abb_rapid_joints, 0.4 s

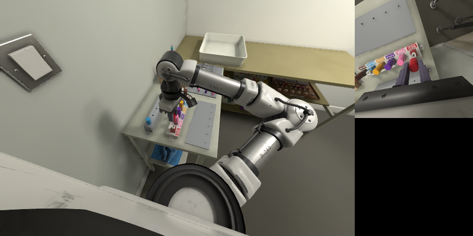R joints 44 94 -68 133 -72 103 -168, 541 123 144, -1 0 -100, -99 17 0, 23. Torso joints 540. Camera 242 20 543, 59 16 -79, 27 -96 0
MoveAbsJ [44.0,93.9,-68.4,133.2,-71.7,103.0,-168.4], vmax, fine, tool0;
g_MoveTo 23.1;
Set_torso [539.5];

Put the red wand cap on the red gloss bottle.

MoveAbsJ [44.0,93.5,-69.2,133.6,-72.5,102.5,-168.2], vmax, fine, tool0;
g_MoveTo 19.0;
